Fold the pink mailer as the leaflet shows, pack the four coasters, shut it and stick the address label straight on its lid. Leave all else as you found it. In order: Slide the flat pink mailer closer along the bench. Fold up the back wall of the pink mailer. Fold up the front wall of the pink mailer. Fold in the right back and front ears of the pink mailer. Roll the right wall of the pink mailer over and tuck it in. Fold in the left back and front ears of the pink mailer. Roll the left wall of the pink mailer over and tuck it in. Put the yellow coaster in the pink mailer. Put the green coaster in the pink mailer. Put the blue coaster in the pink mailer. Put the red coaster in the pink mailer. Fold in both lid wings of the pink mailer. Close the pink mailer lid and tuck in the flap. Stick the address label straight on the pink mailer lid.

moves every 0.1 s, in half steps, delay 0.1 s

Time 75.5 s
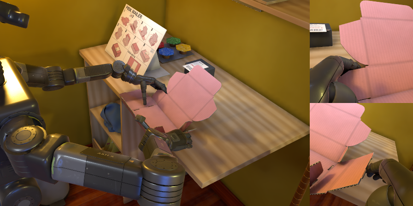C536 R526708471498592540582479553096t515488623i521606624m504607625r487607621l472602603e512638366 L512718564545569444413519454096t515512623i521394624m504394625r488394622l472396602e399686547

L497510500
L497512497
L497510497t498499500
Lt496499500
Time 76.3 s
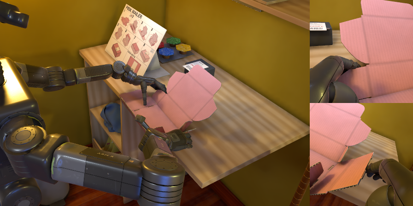C536 R526708471498592540582479553096t515488623i521606624m504607625r487607621l472603603e512638366 L513719564545569443413518454096t518514623i521392623m504394625r488394622l472396602e400686546

Lt494497500i500501500m500518501
Lm498512502
Lt495498500i500501500m499510502
Lm499510502
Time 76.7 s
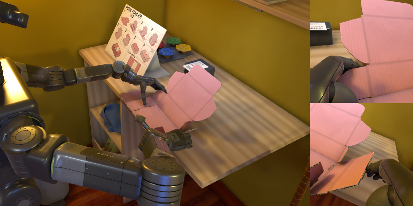C536 R526708471498592540582479553096t515488623i521606624m504607625r487607621l472603603e512638366 L512719564545569443413518454096t518513623i521394624m503411627r488394622l472396602e400686546

Lm500512501
Lm500512500
Lm501513499
Lm501513498
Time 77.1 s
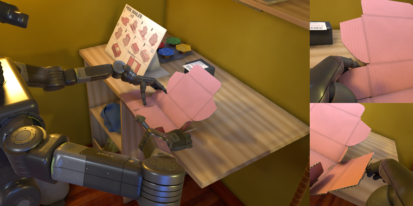C536 R526708471498592540582479553096t515488623i521606624m504607625r487607621l472603603e512638367 L512719564545569443413518454089t518514622i521395624m503424629r488394622l472396602e400686546

Lm501513498
Lm501513497
Lm501512497
Lm501512497
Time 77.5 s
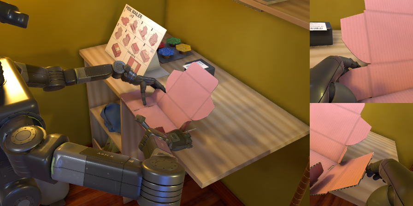C536 R526708471498592540582479553096t515488623i521606624m504607625r487607621l472603603e512638366 L513719564545569443413518454082t518514622i521395624m504439627r488394622l472396602e400686546

L497508495503500497500m500511497
L494506492509500487500
L490506491515500474500
L485506490521498465500
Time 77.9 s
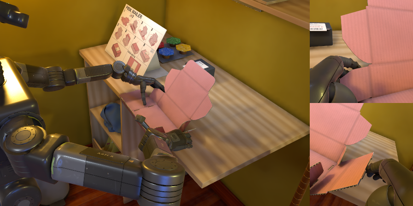C536 R526708471498592540582479553096t515488623i521606624m504607625r487607621l472603603e512638366 L512718564548568445414523454077t519514622i521395624m504450625r488394622l472396602e398688546

L487510488519498463500m500491501
L492518488515498474500m501491500
L498524487m502491500
L501526490m502494499
